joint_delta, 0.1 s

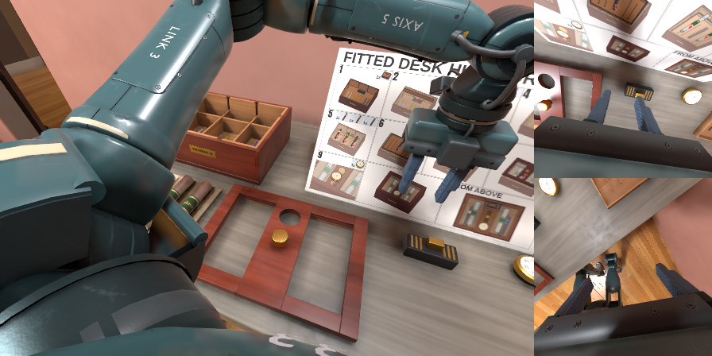R joints -5 121 35 124 -49 93 -133, 299 -280 233, 1 0 -100, 0 -100 0, 110. L joints 118 24 -110 94 -65 81 86, 462 83 125, -1 0 -100, 39 -92 0, 42. Torso joints 267. Base. Head 45 42. Camera 88 59 402, 53 53 -67, 71 -71 0

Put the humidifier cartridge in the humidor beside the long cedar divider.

R500500500500501500500500 L470428505460492476531500 B500500500
